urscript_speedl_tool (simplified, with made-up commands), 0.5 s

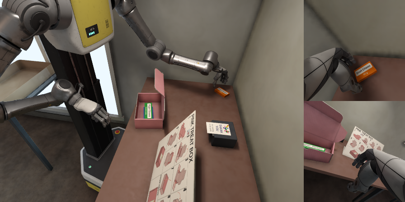R -257 634 597, 28 96 -3, 85 -27 -44, 60, tips 12 13 134, 25 89 136, 7 89 135, -11 89 132. L 456 693 986, 5 99 -9, -85 0 -52, 73, tips 11 -6 134, 25 -96 135, 6 -96 135, -11 -97 132. Base. Camera 1551, -1 65 76, 100 1 0

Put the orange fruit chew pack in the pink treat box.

right: speedl(in_tool([0.000, 0.000, 0.000, 0.00, 0.00, 0.00]), a=5)
right: rq_move(107)
right: set_thumb([0.000, 0.000, 0.000])
right: set_index([0.000, 0.000, 0.000])
right: set_middle([0.000, 0.000, 0.000])
right: set_ring([0.000, 0.000, 0.000])
left: speedl(in_tool([0.022, -0.032, 0.016, 0.01, 0.02, -0.03]), a=5)
left: rq_move(74)
left: set_thumb([0.000, 0.000, 0.000])
left: set_index([0.000, 0.000, 0.000])
left: set_middle([0.000, 0.000, 0.000])
left: set_ring([0.000, 0.000, 0.000])
set_base([0.000, 0.000, 0.000])
